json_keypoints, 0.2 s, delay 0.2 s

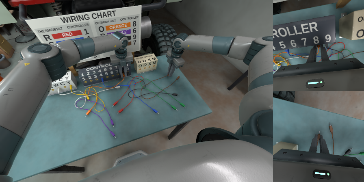R 601 -442 17, 0 0 -100, -100 -7 0, 11. L 674 -115 46, 3 1 -100, -1 -100 -1, 16. Base. Camera 121 -25 632, 55 -18 -82, -32 -95 0
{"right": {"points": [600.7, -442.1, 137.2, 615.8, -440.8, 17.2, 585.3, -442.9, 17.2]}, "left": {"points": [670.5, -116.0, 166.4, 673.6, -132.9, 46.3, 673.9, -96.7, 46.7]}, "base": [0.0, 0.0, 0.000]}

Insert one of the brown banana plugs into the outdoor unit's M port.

{"right": {"points": [602.4, -442.4, 135.7, 611.9, -441.4, 15.6, 592.0, -442.8, 15.7]}, "left": {"points": [676.2, -115.6, 168.3, 682.5, -124.9, 48.4, 682.6, -104.9, 48.5]}, "base": [0.1, 0.0, 0.000]}
